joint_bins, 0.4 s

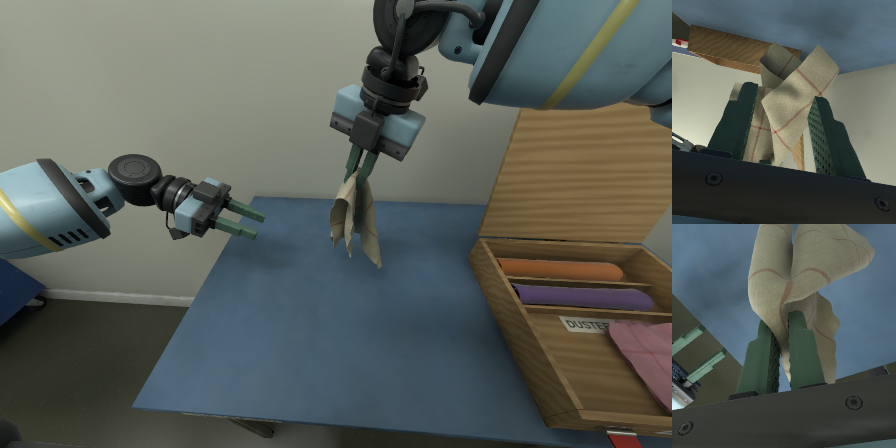R joints 144 16 -93 81 -67 82 89, 533 3 258, 10 24 -97, -37 -89 -26, 9. L joints 114 62 -89 95 148 -58 -76, 526 199 147, 1 -90 -44, 100 1 0, 39. Torso joints 381. Base. Head 5 42. Camera 207 7 450, 74 6 -67, 9 -100 0

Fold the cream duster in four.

139 126 116 134 127 121 179 12 112 125 146 125 132 128 125 84 127 128 128 128 128 128
